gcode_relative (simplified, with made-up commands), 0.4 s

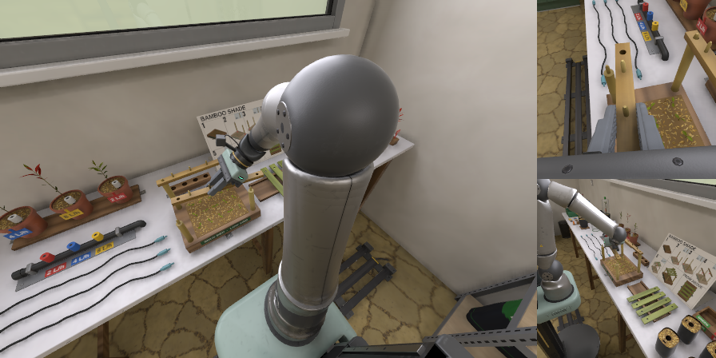R 405 64 230, 11 78 -62, 99 -13 1, 21. Base. Camera 0 108 661, 58 -36 -73, -53 -85 0

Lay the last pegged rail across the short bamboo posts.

G91 G1 X-14.1 Y24.9 Z-28.9 A0.1 B0.2 C6.7 S11.8
